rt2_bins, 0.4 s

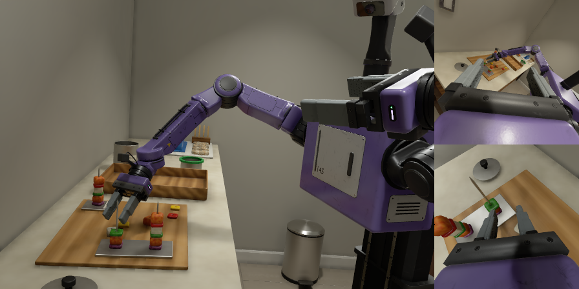R 657 -184 82, 49 59 -64, 77 -64 0, 42. L 401 359 459, 33 -94 -9, -88 -35 33, 94. Base. Camera 711 815 481, -30 -94 -19, -95 29 8

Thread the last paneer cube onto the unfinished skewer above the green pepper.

0 130 118 125 129 128 67 142 128 128 128 128 128 128 0 128 128 128
